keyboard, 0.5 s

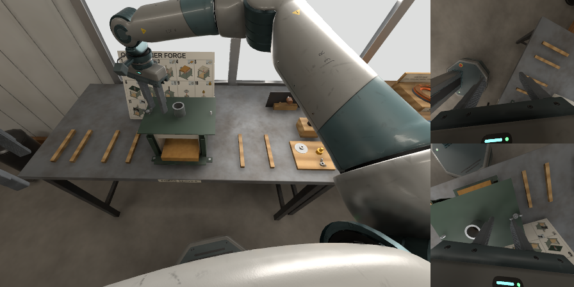R -213 424 485, 0 100 1, -89 -1 45, 47. L -471 362 198, 0 100 0, -52 0 85, 96. Base. Camera 1349, 0 80 60, 100 0 0

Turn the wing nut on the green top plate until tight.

R> a34 s23 x1 L> s1
